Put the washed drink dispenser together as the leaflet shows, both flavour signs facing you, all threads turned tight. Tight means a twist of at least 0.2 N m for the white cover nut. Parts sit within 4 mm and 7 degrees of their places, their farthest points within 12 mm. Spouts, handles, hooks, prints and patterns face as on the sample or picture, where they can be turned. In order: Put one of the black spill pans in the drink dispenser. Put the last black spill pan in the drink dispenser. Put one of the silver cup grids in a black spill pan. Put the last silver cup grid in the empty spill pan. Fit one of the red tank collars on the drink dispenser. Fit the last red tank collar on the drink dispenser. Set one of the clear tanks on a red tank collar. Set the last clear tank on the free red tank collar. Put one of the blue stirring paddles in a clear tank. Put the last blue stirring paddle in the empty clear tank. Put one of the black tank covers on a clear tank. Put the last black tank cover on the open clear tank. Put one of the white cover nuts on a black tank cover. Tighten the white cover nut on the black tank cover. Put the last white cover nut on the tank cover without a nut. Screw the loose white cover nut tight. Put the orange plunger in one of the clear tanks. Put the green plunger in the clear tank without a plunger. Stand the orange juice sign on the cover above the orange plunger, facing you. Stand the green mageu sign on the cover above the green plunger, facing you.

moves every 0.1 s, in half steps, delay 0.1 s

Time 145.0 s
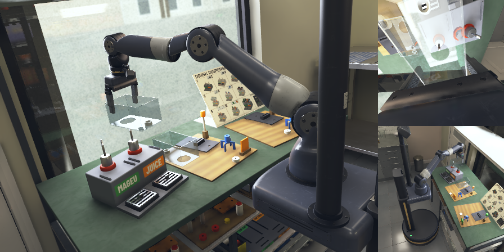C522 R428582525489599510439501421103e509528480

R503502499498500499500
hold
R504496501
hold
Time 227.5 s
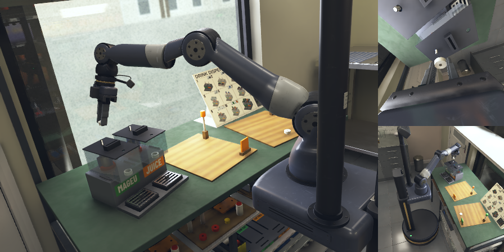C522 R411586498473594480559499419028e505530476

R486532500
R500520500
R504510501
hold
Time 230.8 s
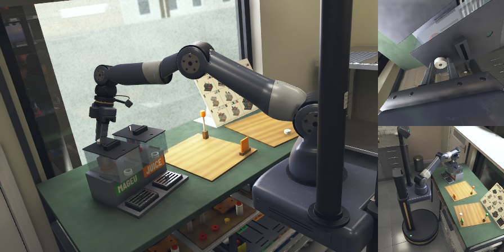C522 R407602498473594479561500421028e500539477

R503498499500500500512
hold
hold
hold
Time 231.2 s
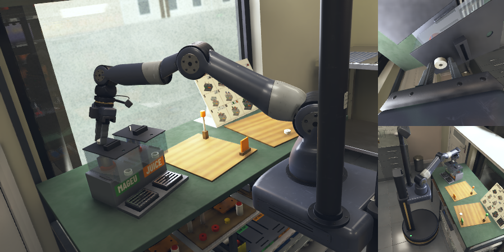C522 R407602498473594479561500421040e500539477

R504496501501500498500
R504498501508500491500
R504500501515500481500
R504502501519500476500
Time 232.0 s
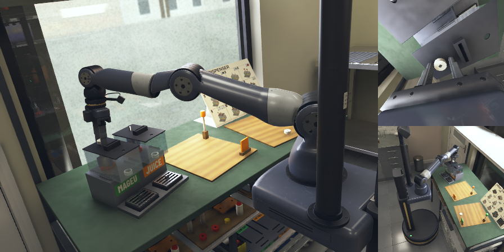C522 R408603498491599493561500421040e493553474

hold
hold
R504498501 B500501500
R509498504 B501503500
R515498506 B501506500
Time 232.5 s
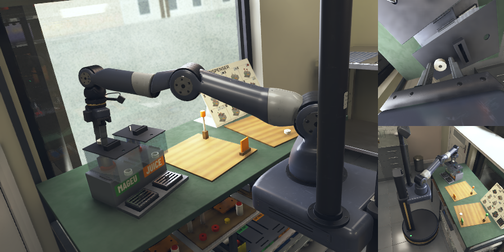C522 R408603498491599493561500421040e493552474

R519496508 B502509500
R523496509 B502511500
R525498513 B503513500
R527498514 B503514500
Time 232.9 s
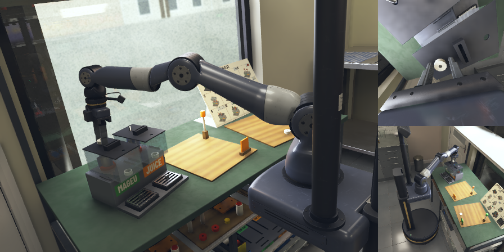C522 R408603499491599493561500421040e493545473

R525496513 B503514500
R526496511 B502513500
R526496511 B502511500
R520498509 B502509500
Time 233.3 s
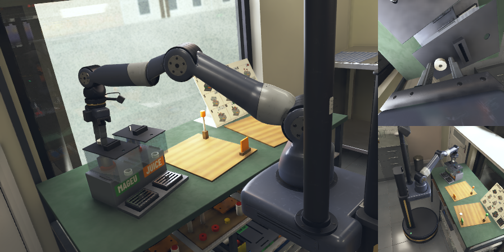C522 R408603498491599493561500421040e491536470

R514498507 B501507500
hold
R506496499
hold
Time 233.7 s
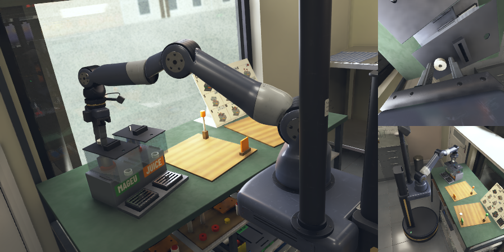C522 R408603498491599493561500421040e491535470

hold
hold
R503498499503500495500
R503498502508500491500
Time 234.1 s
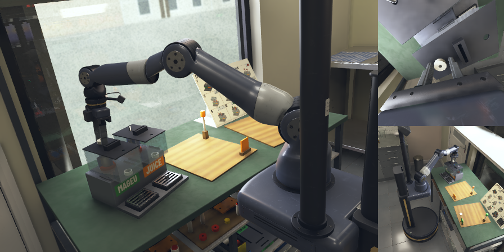C522 R408602498491599494561500421040e491535470

R503498502510500490500
R503498502508496488500
R503498502506474492500
R503500502502446497500
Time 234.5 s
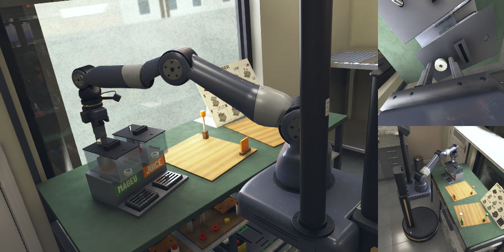C522 R408602499500600500564500423040e488540469

R504498501500426500500
R504498501499416502500
R503498499499410502500
R503498499502408501500
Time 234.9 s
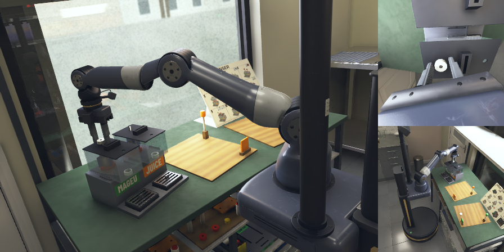C522 R408603499500600500595500470040e487541469

R503498499502410501500
R503498499500408500500
R503498499500410500500
R503498499500410500500
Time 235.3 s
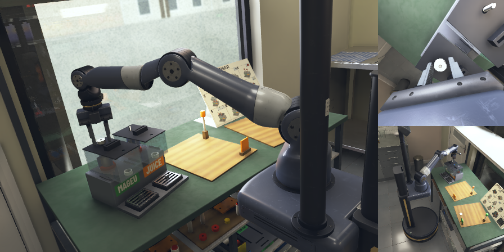C522 R408603499500600500590500545040e487541469

R503496499500420500500
R503498499499434502500
R503498499499460502500
hold
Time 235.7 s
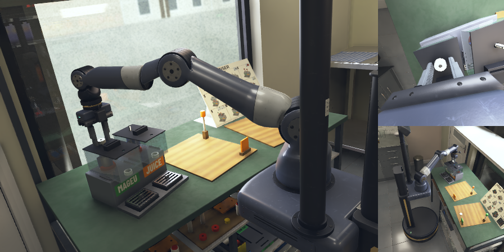C522 R408603499500600500559500581040e487541469

hold
hold
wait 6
R502500497501500498492
hold
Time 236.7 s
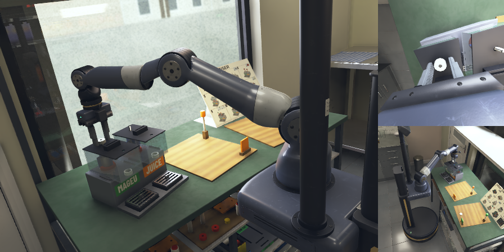C522 R408603499500600500559500581040e487541469

R501498498500500500492
R503498499500500500492
hold
R503498499500500500492
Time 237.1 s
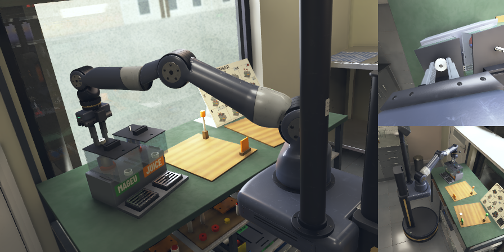C522 R408603499500600500559500581028e487542468

hold
R503498499500500500492
R503498499500506500500
R503498499502532501500
R503498499502562501500
R503500499500586500500
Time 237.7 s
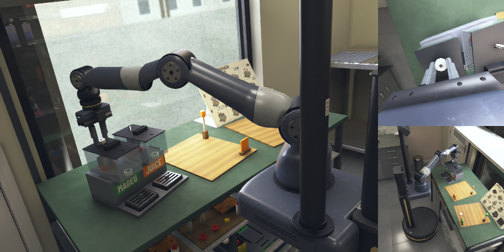C522 R408603499500600501571500570028e487541468

R503500499500602500500
R503500499500608500500
R503500499500610500500
R503500499502608501500
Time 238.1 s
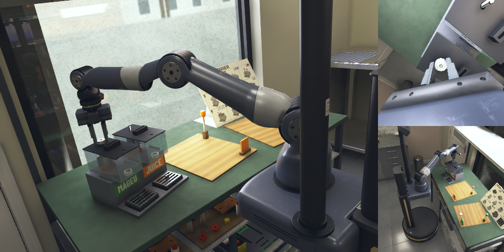C522 R408603499500600500599500513028e487542468

R503500499502608501500
R503500499500608500500
R503500499500608500500
R503500499502608501500
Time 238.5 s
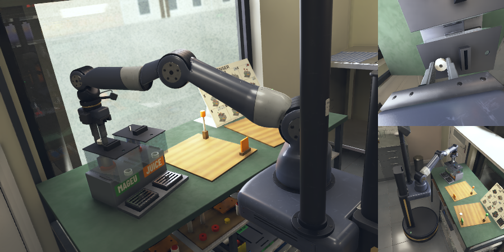C522 R408603499500600500578500437028e487542468

R503500499502608501500
R503500499502610501500
R503500499502608501500
R503500499502606501500
